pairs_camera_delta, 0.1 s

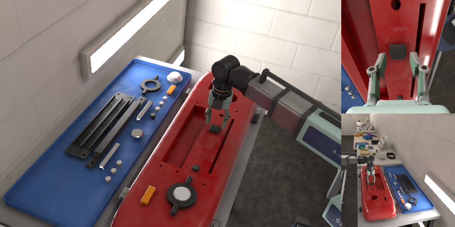R 163 29 1391, -6 77 64, 93 28 -25, 48. Base. Camera 1006, 6 -77 -64

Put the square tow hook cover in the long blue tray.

position x=-1 y=+13 z=+11
